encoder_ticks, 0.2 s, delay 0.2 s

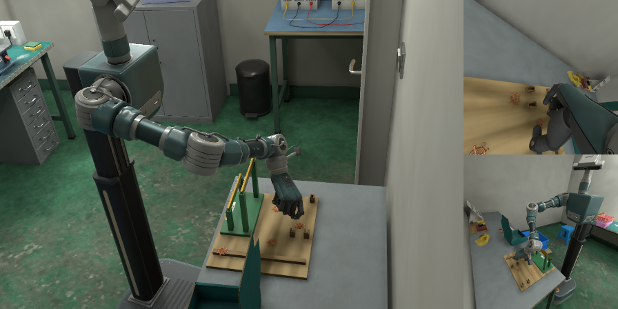R joints 77 4 -113 75 53 -90 107, 544 18 857, -17 -24 -96, 87 -49 -4, 29, tips 16 17 107, 16 77 107, 6 43 74, -10 41 66, -21 39 59. Torso joints 783. Base. Camera 956 -1072 1938, -38 72 -58, 91 40 -10
2921,2088,758,2902,2649,1029,3262,29,16,17,107,16,77,107,6,43,74,-10,41,66,-21,39,59,783,0,0,2048

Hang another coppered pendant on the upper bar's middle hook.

2898,2106,711,2884,2517,1252,3154,29,16,16,107,16,77,107,6,44,74,-10,41,66,-21,40,59,783,0,0,2048
